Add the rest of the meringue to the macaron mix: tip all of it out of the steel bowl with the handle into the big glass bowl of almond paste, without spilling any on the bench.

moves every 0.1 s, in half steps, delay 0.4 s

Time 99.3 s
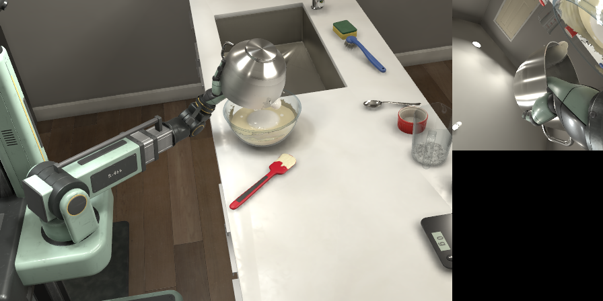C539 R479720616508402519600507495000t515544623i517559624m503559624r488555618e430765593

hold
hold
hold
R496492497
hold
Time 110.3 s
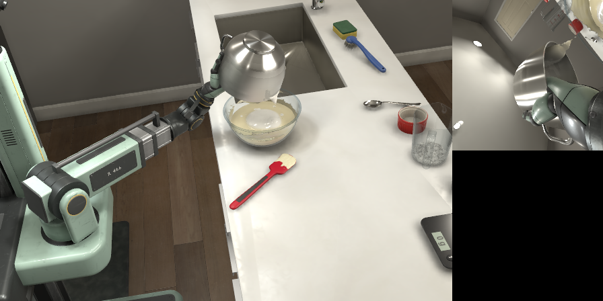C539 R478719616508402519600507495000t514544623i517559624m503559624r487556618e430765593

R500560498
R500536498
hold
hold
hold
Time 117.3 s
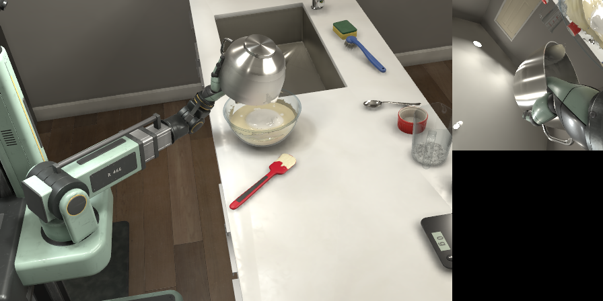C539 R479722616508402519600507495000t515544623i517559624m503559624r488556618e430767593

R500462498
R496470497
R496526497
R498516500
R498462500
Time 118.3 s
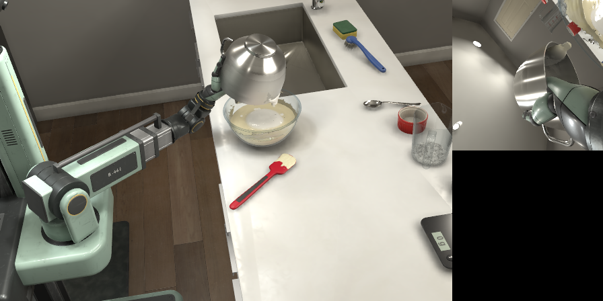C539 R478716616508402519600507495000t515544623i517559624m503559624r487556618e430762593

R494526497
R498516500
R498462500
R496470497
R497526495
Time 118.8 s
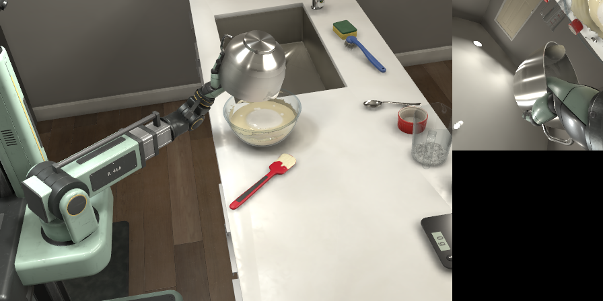C539 R478719616508402519600507495000t515544623i517559624m503559624r487556618e430765593

R500518498
R498464498
R494470497
R494524497
R500516498
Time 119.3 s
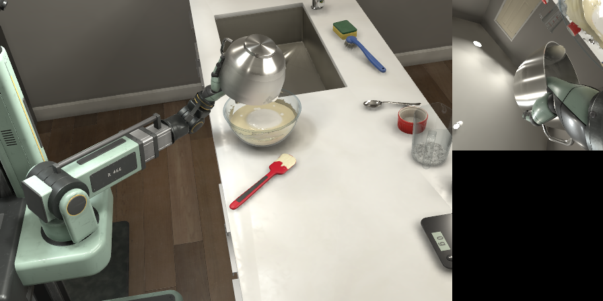C539 R479722616508402519600507495000t515544623i517559624m503559624r488556618e430767593

R500462500
R496470497
R494524497
R498516498
R498464498
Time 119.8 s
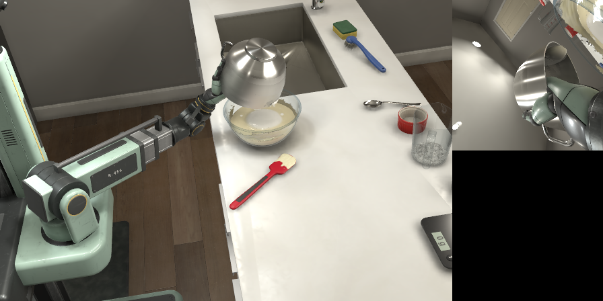C539 R479719616508402519600507495000t515544623i517559624m503559624r488556618e430765593

R496470497
R496526497
R498516500
R498464498
R494470497
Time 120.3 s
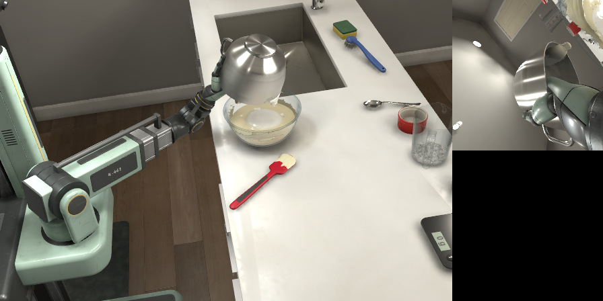C539 R478717616508402519600507495000t515544623i517559624m503559624r487556618e430762593

R497524495
R500516498
R500464500
R496470497
R494532497
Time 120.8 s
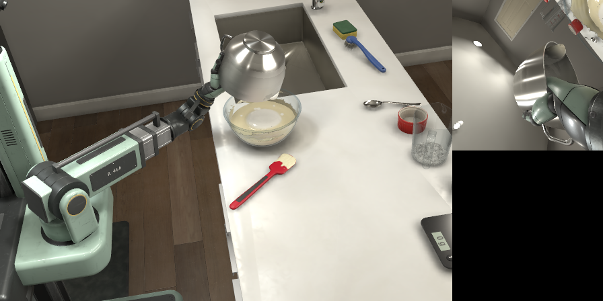C539 R478719616508402519600507495000t515544623i517559624m503559624r487556618e430765593

R498560498
hold
hold
hold
hold
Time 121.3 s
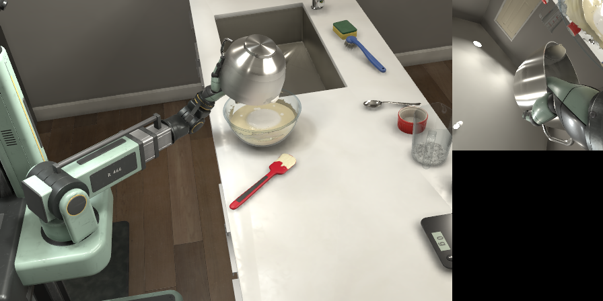C539 R479724616508402519600507495000t515544623i517559624m503559624r488556618e430768593

hold
hold
hold
hold
hold
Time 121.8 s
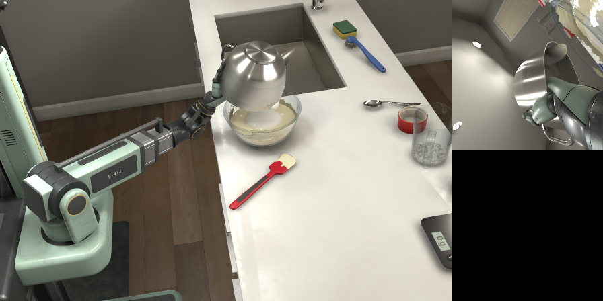C539 R479725616508402519600507495000t515544623i517559624m503559624r488556618e430769593

hold
hold
hold
hold
hold
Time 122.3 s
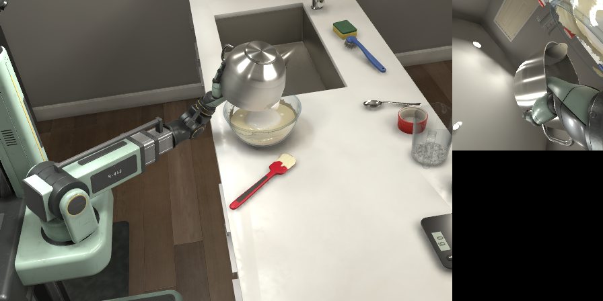C539 R479725616508402519600507495000t515544623i517559624m503559624r488556618e430769593

hold
hold
hold
hold
hold
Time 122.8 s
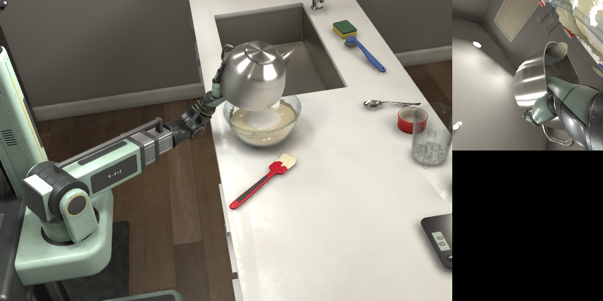C539 R479725616508402519600507495000t515544623i517559624m503559624r488556618e430769593

hold
hold
R498450498
R496420497
R496458497
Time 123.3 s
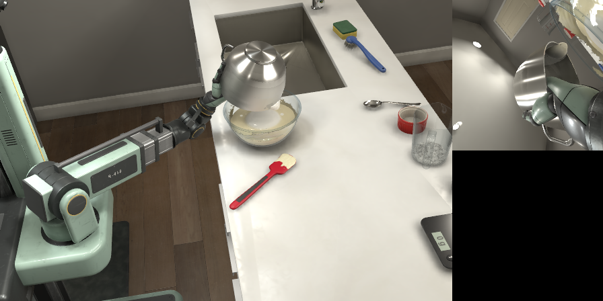C539 R479725616508402519600507495000t515544623i517559624m503559624r488556618e430769593

R496522497
R498516500
R498462500
R494472497
R497526495
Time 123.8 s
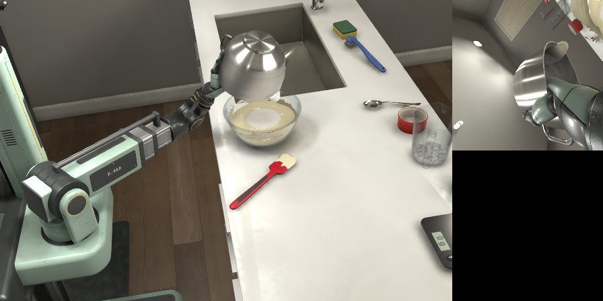C539 R478719616508402519600507495000t515544623i517559624m503559624r487556618e430765593

R500518498
R500464498
R494470497
R494524497
R498516500
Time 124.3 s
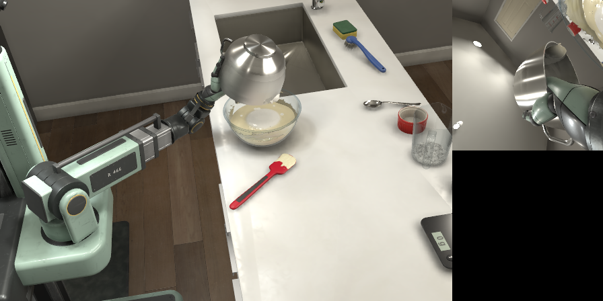C539 R479722616508402519600507495000t515544623i517559624m503559624r488556618e430767593

R500462500
R496470497
R497524495
R498516498
R498464498
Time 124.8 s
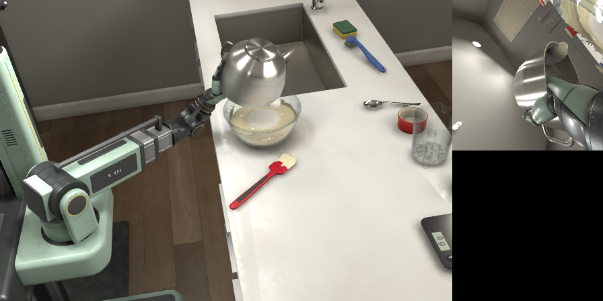C539 R479719616508402519600507495000t515544623i517559624m503559624r488556618e430765593

R494470497
R496526497
R500516500
R500464500
R494470497
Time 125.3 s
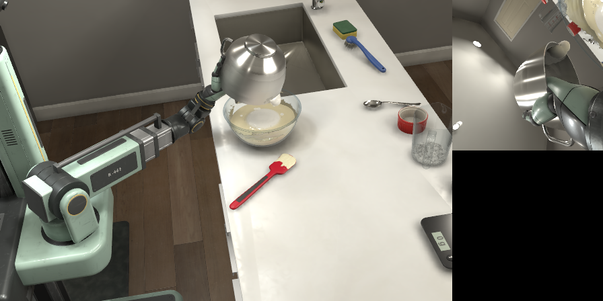C539 R478717616508402519600507495000t515544623i517559624m503559624r488556618e430762593

R495524495
R498516498
R500462498r500499500
R496470497
R496526497
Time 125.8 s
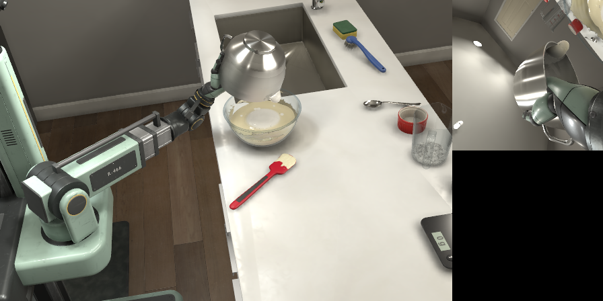C539 R478719616508402519600507495000t515544623i517559624m503559624r487556618e430765593

R498516498
R498464500
R494470497
R494526497
R498516498
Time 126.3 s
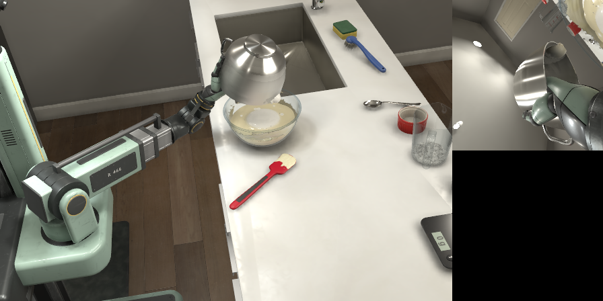C539 R479722616508402519600507495000t515544623i517559624m503559624r487556619e430767593

R500462498
R496470497
R496526497
R498516500
R498462500
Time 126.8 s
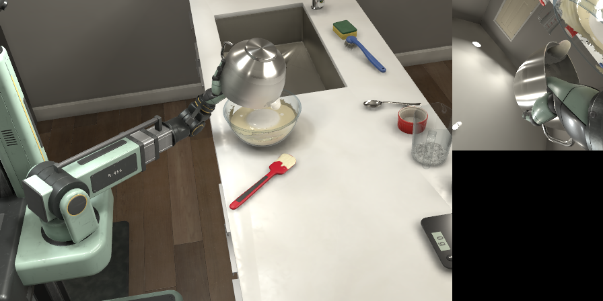C539 R479719616508402519600507495000t515544623i517559624m503559624r487556619e430764593

R494470497
R497526495
R500516498
R500462498
R494470497
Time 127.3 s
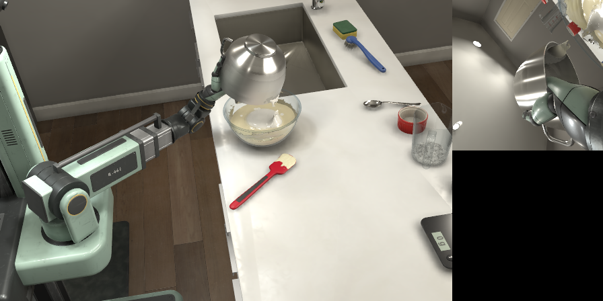C539 R478716616508402519600507495000t515544623i517559624m503559624r487556619e430762593

R494526497
R498516500
R500464500
R496470497
R497526495
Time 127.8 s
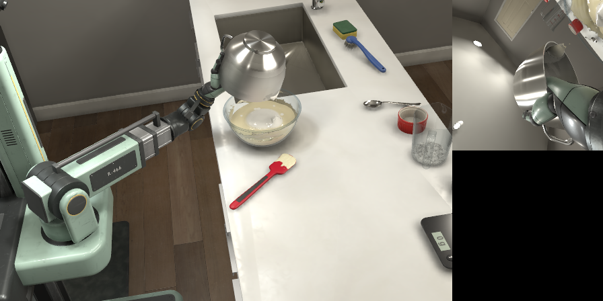C539 R478719616508402519600507495000t515544623i517559624m503559624r487556619e430765593

R498516498
R498462498
R494470497
R496526497
R500516498
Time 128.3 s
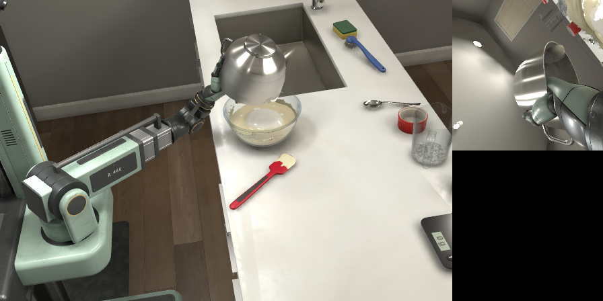C539 R479722616508402519600507495000t515544623i517559624m503559624r487556619e430767593

R500464500
R494470497
R494526497
R498516498
R500462498
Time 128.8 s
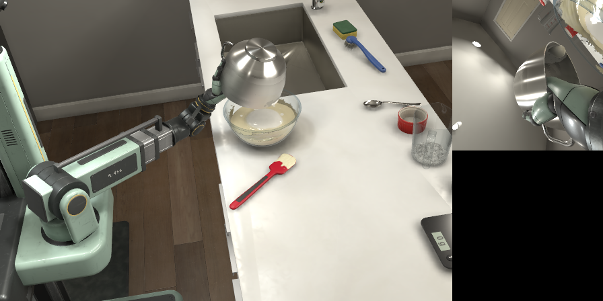C539 R479719616508402519600507495000t515544623i517559624m503559624r487556619e430764593

R496470497
R496526497
R498516500
R498462500
R494470497
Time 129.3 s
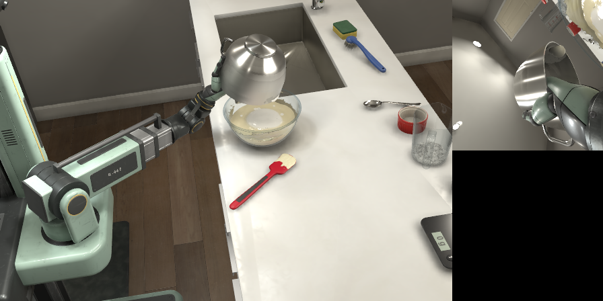C539 R479716616508402519600507495000t515544623i517559624m503559624r487556619e430762593

R497526495
R500516498
R500462498
R494470497
R494526497
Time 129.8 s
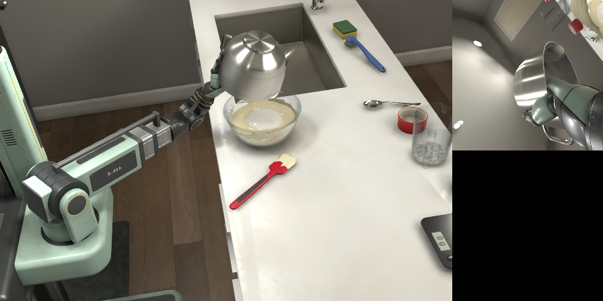C539 R478719616508402519600507495000t515544623i517559624m503559624r487556619e430765593

R498516500
R498464500
R496470497
R497526495
R500516498
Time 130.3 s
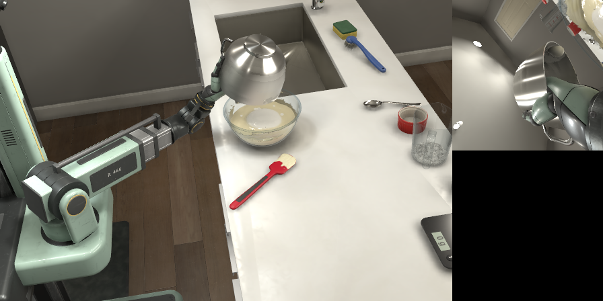C539 R479722616508402519600507495000t515544623i517559624m503559624r487556619e430767593

R498462498
R494470497
R494532497
R498562498
R500536500
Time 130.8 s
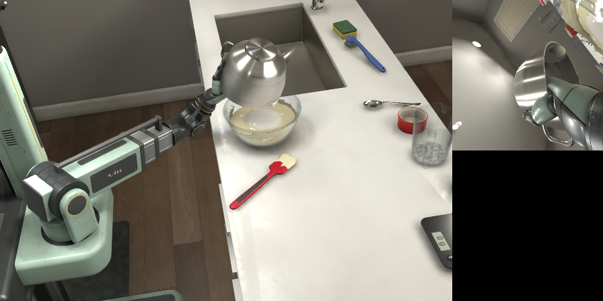C539 R479719616508402519600507495000t515544623i517559624m503559624r487556619e430764593

R496502497
hold
hold
hold
hold
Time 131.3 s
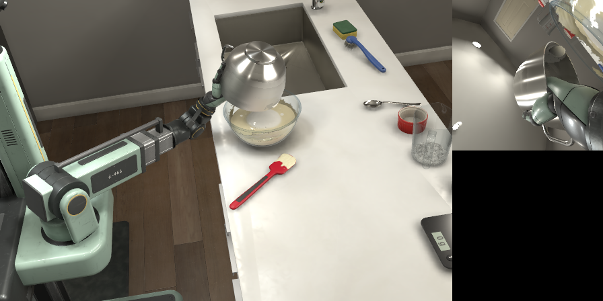C539 R479725616508402519600507495000t515544623i517559624m503559624r487556619e430769593

hold
hold
hold
hold
hold
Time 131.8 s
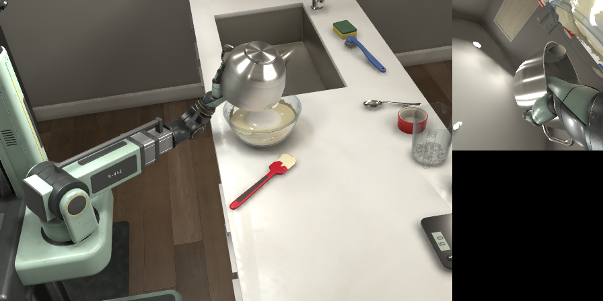C539 R479725616508402519600507495000t515544623i517559624m503559624r487556619e430769593

hold
hold
hold
hold
hold
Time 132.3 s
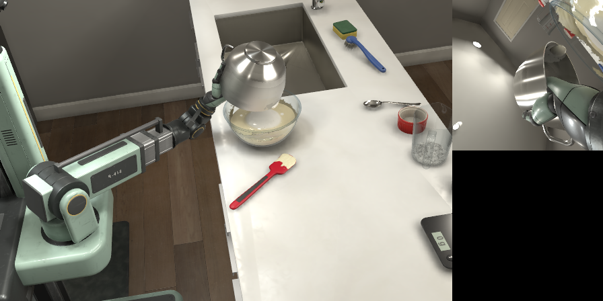C539 R479725616508402519600507495000t515544623i517559624m503559624r487556619e430769593

hold
hold
hold
hold
hold
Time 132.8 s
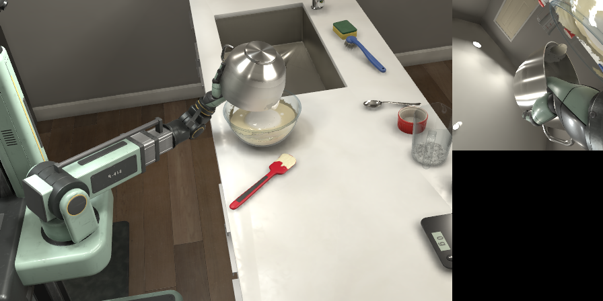C539 R479725616508402519600507495000t515544623i517559624m503559624r487556619e430769593

hold
R498448498
R498420498
R496458497
R496524497t498526486m500496499r500498499
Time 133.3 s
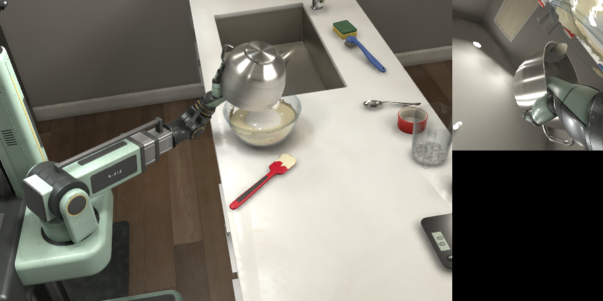C539 R479725616508402519600507495000t515544623i517559624m503559624r487556619e430769593

R498518498
R498464498
R496470497
R496524497
R500514500
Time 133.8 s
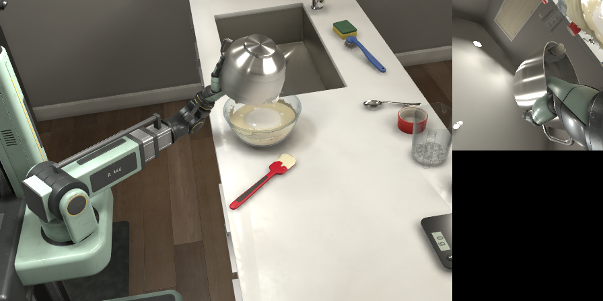C539 R479722616508402519600507495000t515544623i517559624m503559624r487556618e430767593

R498462500
R494470497
R495526495
R498516498
R500462498
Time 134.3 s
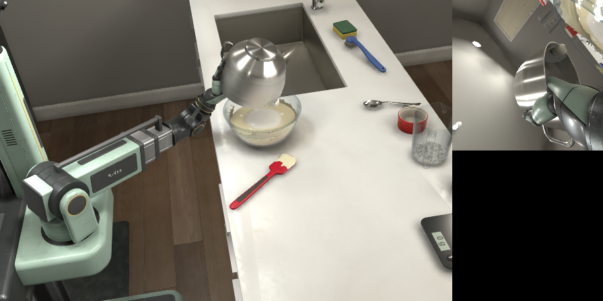C539 R479719616508402519600507495000t515544623i517559624m503559624r487555618e430764593

R496470497
R496526497
R498518500
R498464500
R494470497
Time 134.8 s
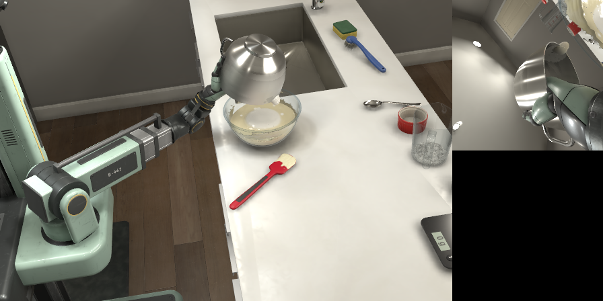C539 R478716616507402519600507495000t515544623i517559624m503559624r487556618e430762593

R497524495
R500516498
R500462498
R496470497
R494526497
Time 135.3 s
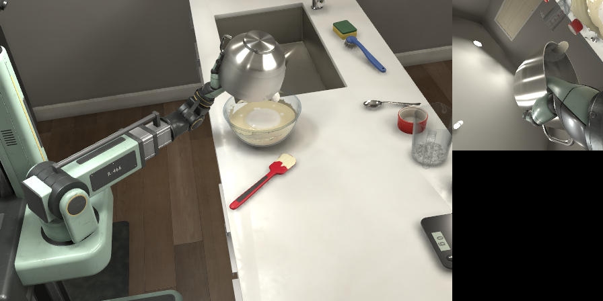C539 R478719616508402519600507495000t515544623i517559624m503559624r487556618e430765593

R498516500
R498464500
R496470497
R497526495
R498516498
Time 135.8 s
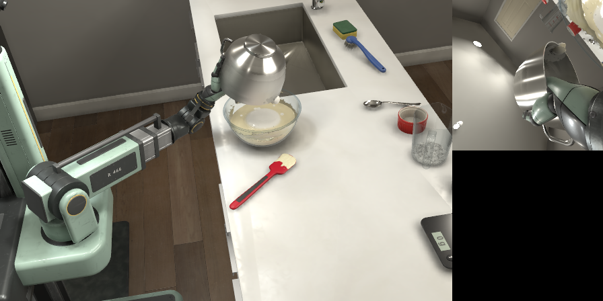C539 R479723616508402519600507495000t515544623i517559624m503559624r487556618e430767593

R498462498
R494470497
R496526497
R500516500
R500462500
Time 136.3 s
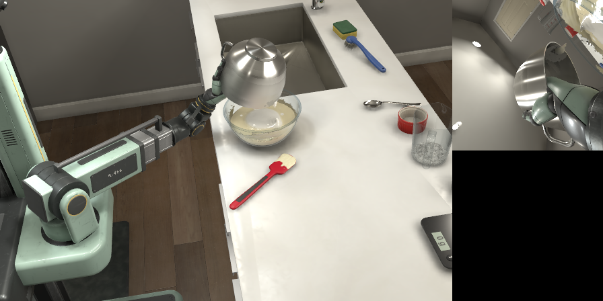C539 R479719616508402519600507495000t515544623i517559624m503559624r487555618e430764593

R494470497
R495526495
R498518498
R500462498
R496470497
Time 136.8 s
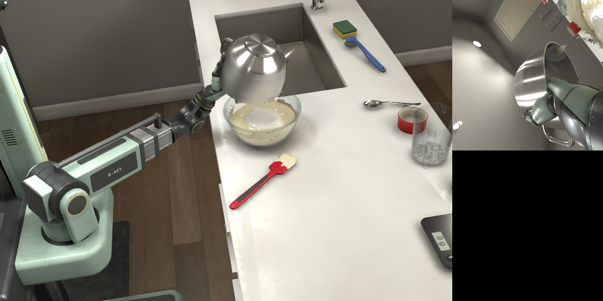C539 R479716616507402519600507495000t515544623i517559624m503559624r487556618e430762593

R496524497
R498516500
R498464500
R494470497
R497526495
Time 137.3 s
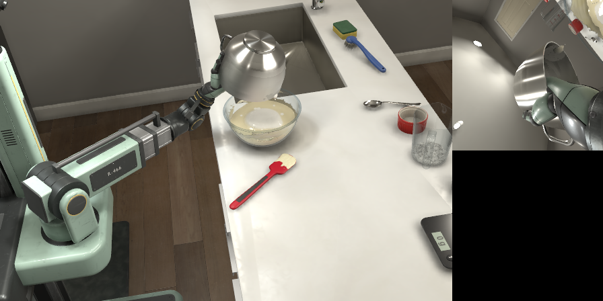C539 R479719616508402519600507495000t515544623i517559624m503559624r487556618e430765593

R498516498
R500464498
R494470497
R496526497
R498516498
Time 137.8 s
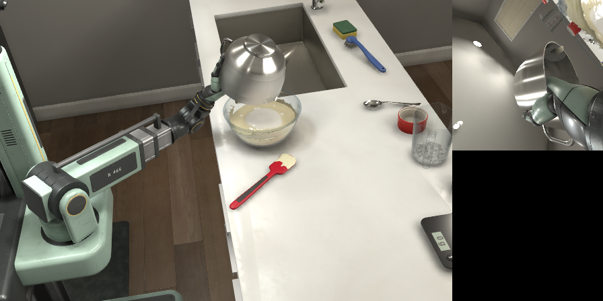C539 R479722616508402519600507495000t515544623i517559624m503559624r487556618e430767593

R498462500
R496470497
R496526497
R500516498
R498462498m501495498r500499500
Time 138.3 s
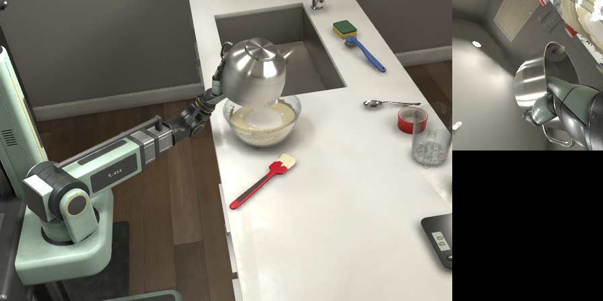C539 R479719616508402519600507495000t515544623i517559624m503559624r487555618e430764593

R494470497
R494526497
R498516500
R500462500
R496470497
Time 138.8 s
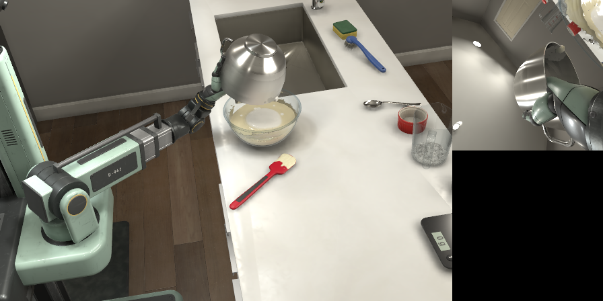C539 R478716616507402519600507495000t515544623i517559624m503559624r487556619e430762593

R497526495
R498518498
R498464498
R496470497
R496524497
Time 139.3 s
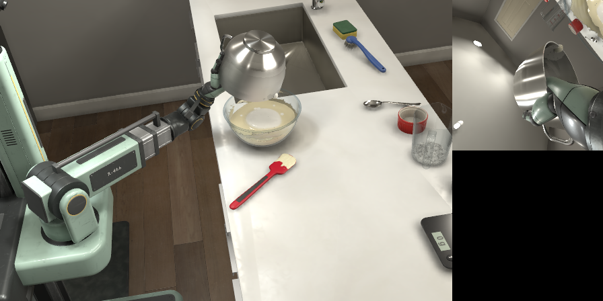C539 R478719616508402519600507495000t515544623i517559624m504559624r487556619e430765593

R498516498
R498464500
R494470497
R496524497
R500516498
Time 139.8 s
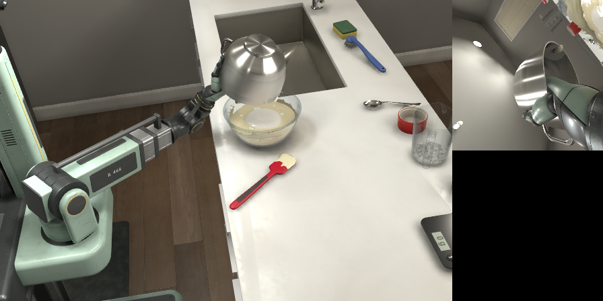C539 R479722616508402519600507495000t515544623i517559624m504559624r487556619e430767593

R500464498
R496472497
R494526497
R498516500
R498462500
